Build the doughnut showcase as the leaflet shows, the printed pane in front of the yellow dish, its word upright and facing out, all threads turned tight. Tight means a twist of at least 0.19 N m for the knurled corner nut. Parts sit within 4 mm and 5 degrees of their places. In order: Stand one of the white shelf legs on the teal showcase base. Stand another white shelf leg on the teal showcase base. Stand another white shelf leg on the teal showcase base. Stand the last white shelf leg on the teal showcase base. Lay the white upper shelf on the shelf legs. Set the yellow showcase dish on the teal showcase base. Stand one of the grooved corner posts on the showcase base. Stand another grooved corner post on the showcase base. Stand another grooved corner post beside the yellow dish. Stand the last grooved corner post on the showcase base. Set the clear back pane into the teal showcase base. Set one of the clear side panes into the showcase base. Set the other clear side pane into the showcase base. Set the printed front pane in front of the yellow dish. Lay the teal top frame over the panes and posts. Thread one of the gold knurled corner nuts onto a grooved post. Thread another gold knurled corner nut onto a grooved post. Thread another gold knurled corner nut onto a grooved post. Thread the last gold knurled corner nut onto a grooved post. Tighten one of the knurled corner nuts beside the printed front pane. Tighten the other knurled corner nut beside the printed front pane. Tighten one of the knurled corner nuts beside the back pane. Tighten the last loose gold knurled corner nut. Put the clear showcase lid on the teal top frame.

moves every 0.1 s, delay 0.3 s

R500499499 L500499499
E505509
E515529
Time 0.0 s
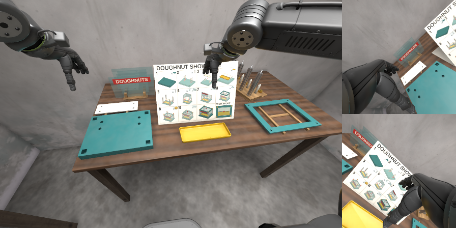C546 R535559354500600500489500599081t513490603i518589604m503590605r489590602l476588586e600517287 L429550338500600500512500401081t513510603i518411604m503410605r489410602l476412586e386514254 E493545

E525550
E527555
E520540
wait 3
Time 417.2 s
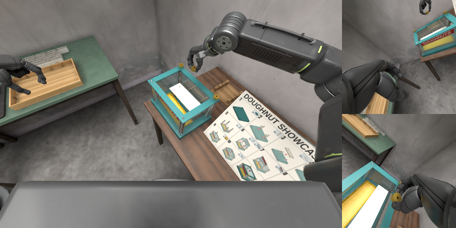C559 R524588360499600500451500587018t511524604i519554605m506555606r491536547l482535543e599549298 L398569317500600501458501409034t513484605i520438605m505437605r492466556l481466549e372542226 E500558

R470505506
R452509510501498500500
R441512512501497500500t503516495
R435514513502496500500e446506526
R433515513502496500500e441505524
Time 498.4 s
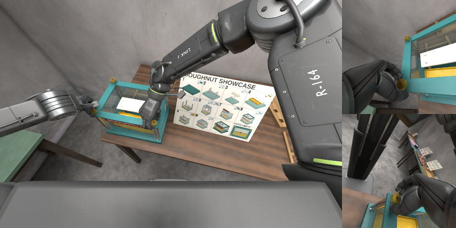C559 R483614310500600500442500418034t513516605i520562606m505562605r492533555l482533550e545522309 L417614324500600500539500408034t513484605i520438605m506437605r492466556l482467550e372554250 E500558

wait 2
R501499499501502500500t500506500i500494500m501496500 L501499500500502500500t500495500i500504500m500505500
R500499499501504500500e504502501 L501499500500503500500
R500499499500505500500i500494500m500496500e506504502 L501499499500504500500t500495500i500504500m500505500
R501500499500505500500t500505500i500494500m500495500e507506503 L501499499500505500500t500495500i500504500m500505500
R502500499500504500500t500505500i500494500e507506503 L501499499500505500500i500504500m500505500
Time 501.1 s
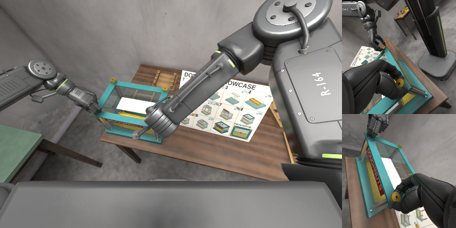C559 R483614309500600500463500593017t511524604i520554606m505553604r491534548l482535543e551529311 L417615323500600499404500527017t514476604i519447605m505445606r492466548l482466543e376558263 E500558

R501499498500499500500t503507498i499494498m500498499 L502498499500499500500t498493498i500502499m500504498
R500499498500498500500t499500500i501500500m500500499r500499501l500500501 L502498499500497501500t501500500i499500500m501500500r501501501l500501500
R500499498500487500500t499499500i500501500m500501500r500499501e512503501 L502498498500486501500t500501500i499499500m501499500
R500499498500469500500t500498500i500501500m500502500 L502498498501467501500t500501500i500498500m500498500
R501500499500452500500t500498500i500502500m500503500e535492497 L501498498501450500500t499501500i500497500m500497500
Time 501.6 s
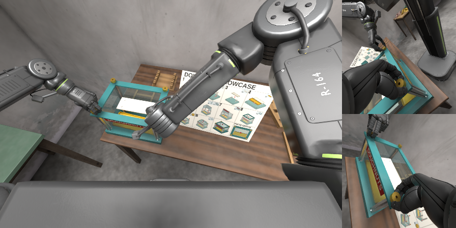C559 R483614309500600500462500593018t512523604i520555606m505553604r492535547l482535543e551529311 L417614324500600500404500527018t514476604i520447605m505445606r491465547l482465543e376558263 E500558

R502500499500442501500t500498500i500503500m500503500e531483493 L501498498501439500500t500502500i500497500m500497500
R502499499500438501500t500493500i500508500m500509501r500500502l500500501 L501498498500435499500t499506500i500493500m500493500r500500502l500500502
R501498499500437501500t501495500i500506500r500500505l501498504 L501499498501434499500t499506500m500495500l501501503
R501498499500437501500i500504499m501505501 L501499499501435499500t499504500r499500504l500499504
R500497500500439501500r500500502l500499502 L501499499501437499500t499501500l500500504
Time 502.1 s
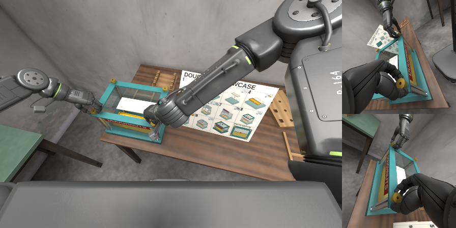C559 R482614309501600500421501562025t511520605i520558606m505557604r492534548l482535544e559527310 L417614324498600500404498472025t514480605i519443605m506441606r492466548l482467543e373555253 E500558

R501497500500439501500r500500502l500500501e453473486 L502498499502437499500r500501503l500500503
R502498500500439501500l500500501e465495496 L503498499502436500500r500500502
R504499499500438499500e481516506 L503498500503435500500r500500502
R505501500500438499500i500499500r500500502l500500501e491530513 L503497502503434501500l500500501
R505501501500447498500l500500501e495533514 L501497502503443501500
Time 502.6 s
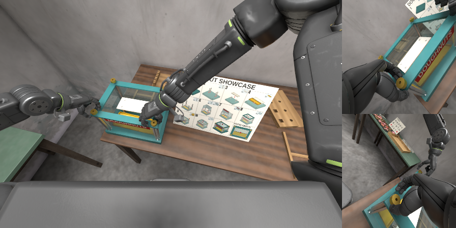C559 R482614309499600501401499488035t512516605i520563605m506563605r492534553l482533547e550512305 L416615323499600498454497411035t513484605i519437605m506437606r492466553l482467548e371549242 E500558

R504501501500465498500l500500501e497525510 L501497501503462501500r500500501
Re498514506
Rl501500501
hold
hold
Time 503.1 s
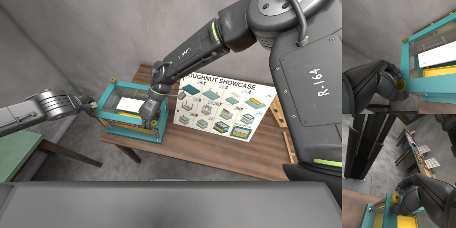C559 R482614309500600500441499419035t512515605i520562605m506563605r492534555l482533549e545520308 L417614324500600500537500407035t513484605i519437605m506437606r492466555l482467550e372554248 E500558

R501500500500502500500t500503500i500498500m500497500 L501499499499502500500t500497500i500501500m500503499
R501500500500503500500t500506500i500496500m500495500e504503501 L500499500499504500500t500495500i500504500m500506499
R501500499501505500500i500496500m500495500e507504502 L500499499500505500500t500495500
R501499498501505500500t500505500i500496500m500495500 L500499499500505500500t500495500i500504500m500505500
R501499498500505500500t500505500i500496500m500495500 L501499498500505500500t500495500i500504500m500504500
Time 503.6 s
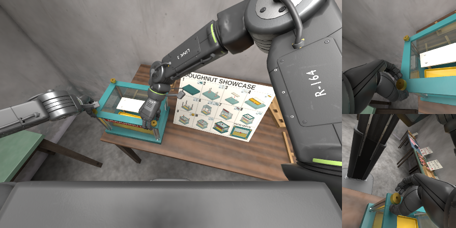C559 R483614309500600500442500419032t513517605i520561605m506562605r492534555l483533550e545522309 L417614324500600500538500408032t513483605i519438605m506438605r492466555l482467550e372555250 E500558

R501499499500508501500t500505500i500496500m500495500e509503502 L501499499500507500500t500495500i500504500m500504500
R500500499500526501500t500500499i500496500 L501500499500523500500t499500500i500504500m499500500
R500500499500547501500t500499499i500495500m500500499 L501500499500541500500i500504500
R501499499500563500500t500504499i499500500m500498499 L501500498500555500500t499497499i501500500m500501500
R502498499500570500500t501511498i499499499m499496498r500500499l500500499 L500498498500562500500t501489497i500502499m500504499r500500499
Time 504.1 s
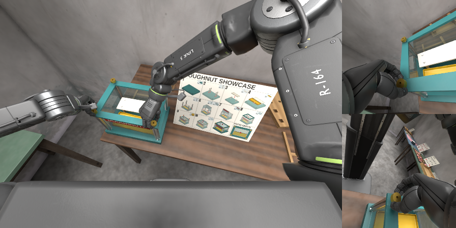C559 R482614309500600500437500423021t512522605i520556605m506556606r492534555l483533550e548522309 L417614324500600500532500405021t513478605i519444605m506444605r492466555l482467550e372554248 E500558

R502498499500572500500t502517496i499497498m499493497r500500497l500500498 L500498499501563499500t501484496i499504499m500507498r500500498l501500498
R501499500500573501500t503517496i499493498m499492498 L499497501502564498500t501484495i499506498m500509497r500500497
R501499500500573501500i499492498l500500498e490495497 L500497502502563498500t500486496i499507498
R501499500501573501500m500494498r500500498l500500498e497517508 L501497502501564498500t499487496r500500498l501500498
R503500499500573499500t504517495i499494498r500500498e503542519 L502497501501565498500i499506498r500500498
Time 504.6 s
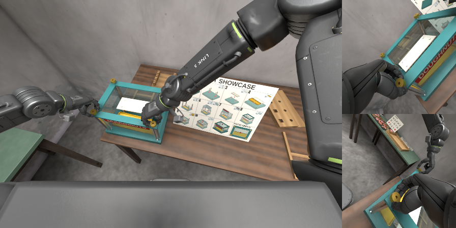C559 R482614309500600500400500502018t511524604i520555605m505553604r492534554l482533549e552514306 L417615323498600497455497411018t514475604i520445605m505444605r492466554l482467549e371549242 E500558

R504500498500569498500m500496498r500500498l501501498e502559523 L502497501500565498500r500500498l500500498
R504500498499550498500e499550518 L502497500500565498500e511516547
R503500497500528499500t505517495r500500498l500501498e498532510 L502497500500561498500t498486496r500500498l500500498
L502497499500545499500
hold
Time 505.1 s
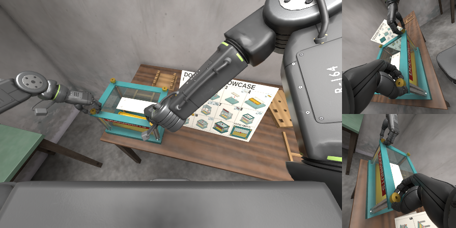C559 R482614310499600500449499586017t511523605i520554605m505552605r492534551l482534546e551521309 L416615324499600500402499480017t515475604i520446605m505445605r492467551l483467546e372554251 E500558

Ri499493498r500501498l500501498 Lr500499498l500499499
L502497498
hold
hold
R500499499500498500500t502508498i499496499m500497499 L502498499500499500500t498493498i500502499m500504498
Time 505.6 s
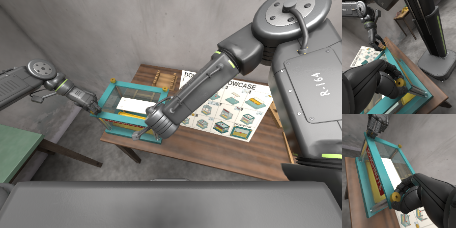C559 R483614309500600500463499593017t512524604i520555605m505553605r492534548l482535543e551529311 L417615323500600500404500527017t515475605i520446605m505445606r492466549l482466544e376558262 E500558

R500499499500494500500t500501500i500499500m500499500 L502498499500494500500t500499500i500499500m500499500
R500500499500478500500t500499500i500501500m500501500e518501500 L502498499500477500500t500501500
R500500499500460500500t500499500i500502500m500502500 L502498499500457500500t500501500i500498500m500498500
R501500499500446500500t500498500i500503500m500503500 L501498498500443500500t500501499i500498500m500498500
R502499499500440500500t500498500i500503500m500503500e524476491 L501498498500437500500t500502500i500497500m500497500
R502499499500438500500t501493500i500506500m500508500r500499503l500499501 L500499498501435500500t499507500i500492501m500494500r500500503l500501502
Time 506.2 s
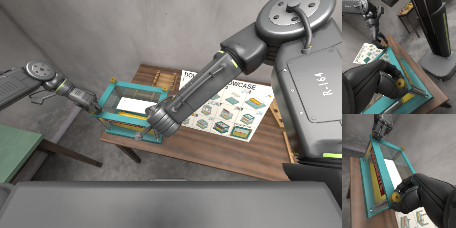C559 R482614309500600500451500587020t511522605i520556605m505554605r492535548l482535543e553529311 L417614324500600500401500514021t515478605i520445605m505444606r492466548l482466544e376557261 E500558

R501498499500437501500t501495500l500498505 L500499499501435500500r500501503l500501503
R501498500500438501500l500499503 L501499498501436499500t499504500i500496501
R501497501500439501500r500500505l500499502e451465484 L502498498501437499500t499501500m500499500r500500504
R501497500500439501500l501499502e456483490 L503498499502437499500i500501500l500500501
R502498499499438500500l501499503e470504500 L503497500503436500500l500500501
